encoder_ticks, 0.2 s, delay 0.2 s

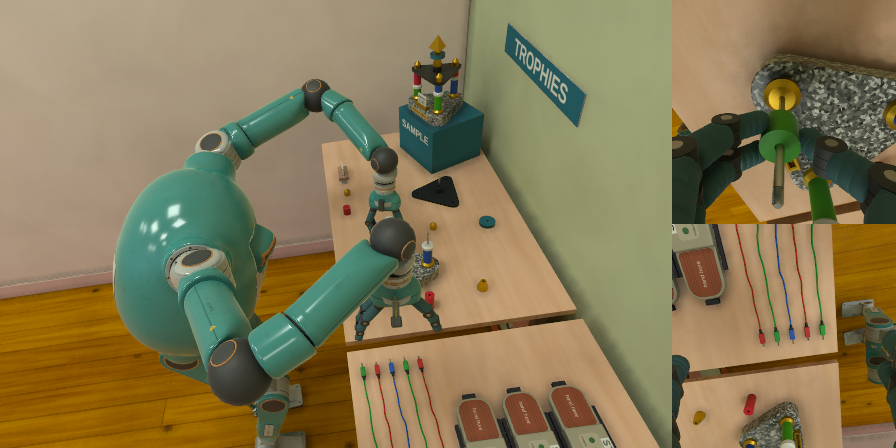R joints 113 99 -72 105 -69 101 42, 433 -382 307, 0 1 -100, -99 14 0, 126, tips 0 -75 146, 12 74 147, -12 74 147. L joints 118 51 -99 96 -70 66 36, 496 72 123, -6 -12 -99, 90 -44 0, 17, tips 0 17 145, 12 -17 146, -12 -18 146. Torso joints 426. Base. Camera 334 -902 1056, 2 75 -66, 99 -13 -11
3334,3174,1224,3244,1258,3195,2531,126,0,-75,146,12,74,147,-12,74,147,3391,2632,925,3135,1252,2796,2461,17,0,17,145,12,-17,146,-12,-18,146,426,0,0,2048

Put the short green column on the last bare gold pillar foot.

3335,3175,1224,3244,1258,3195,2531,126,0,-75,146,12,74,147,-12,74,147,3280,2664,958,3089,1336,2721,2314,2,0,4,140,12,-8,143,-12,-10,144,426,0,0,2048
